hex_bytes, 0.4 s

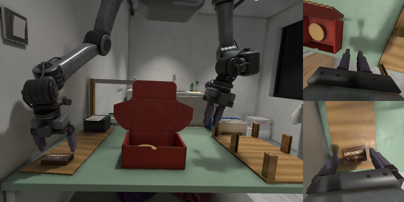R -314 238 522, -1 94 34, 100 0 3, 94. L 226 142 573, -21 98 3, 98 21 0, 24. Base. Camera 1100, 1 12 99, 100 -4 0

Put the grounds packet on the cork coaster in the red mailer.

800800800800800800000800800800800800800BD9800800800
